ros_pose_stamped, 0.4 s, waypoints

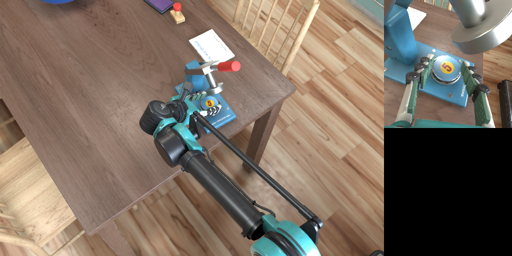R -8 -961 820, -82 -8 -57, -11 99 0, 56. Camera 438 -466 1881, -29 -38 -88, -80 60 0
pose: {position: {x: -0.0077, y: -0.9612, z: 0.8199}, orientation: {x: 0.047, y: -0.886, z: 0.023, w: 0.461}}
gripper: {position: 0.0559}

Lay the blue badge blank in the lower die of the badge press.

pose: {position: {x: -0.0119, y: -0.9621, z: 0.8083}, orientation: {x: 0.047, y: -0.885, z: 0.024, w: 0.462}}
gripper: {position: 0.0480}
